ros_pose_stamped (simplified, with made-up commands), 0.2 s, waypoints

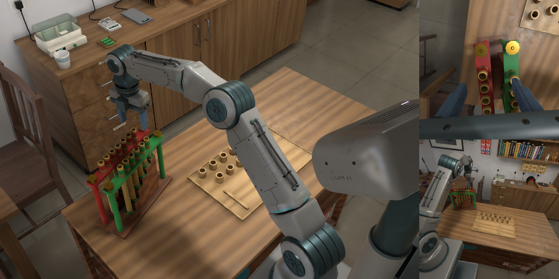R 709 -14 299, 0 0 -100, -97 -25 0, 70. Base. Camera -96 516 1119, 49 -53 -69, -74 -68 0
pose: {position: {x: 0.7094, y: -0.0138, z: 0.2994}, orientation: {x: -0.791, y: 0.612, z: -0.001, w: 0.001}}
gripper: {position: 0.0698}
base: {forward: 0.0000, left: 0.0000, turn_left: 0.000}

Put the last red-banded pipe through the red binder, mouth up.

pose: {position: {x: 0.6685, y: -0.0134, z: 0.3193}, orientation: {x: -0.790, y: 0.613, z: -0.001, w: 0.000}}
